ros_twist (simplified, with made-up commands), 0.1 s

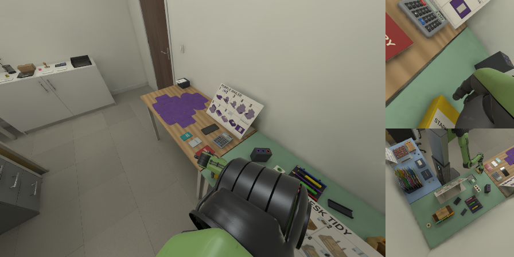R 224 -452 33, -26 4 -96, -16 -99 0, 71, tips 15 -12 123, 15 105 124, 6 44 74, -10 40 66. Base. Head -49 46. Camera 103 -61 798, 46 -52 -72, -75 -66 0

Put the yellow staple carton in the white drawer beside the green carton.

twist: {linear: {x: -0.006, y: 0.005, z: -0.017}, angular: {x: 0.00, y: 0.00, z: 0.00}}
gripper: {position: 0.070}
thumb: {thumb_x: 0.000, thumb_y: 0.000, thumb_z: 0.000}
index: {index_x: 0.000, index_y: 0.000, index_z: 0.000}
middle: {middle_x: 0.000, middle_y: 0.000, middle_z: 0.000}
ring: {ring_x: 0.000, ring_y: 0.000, ring_z: 0.000}
cmd_vel: {linear: {x: 0.000, y: 0.000}, angular: {z: 0.00}}
head: {pan: 0.00, tilt: 0.00}
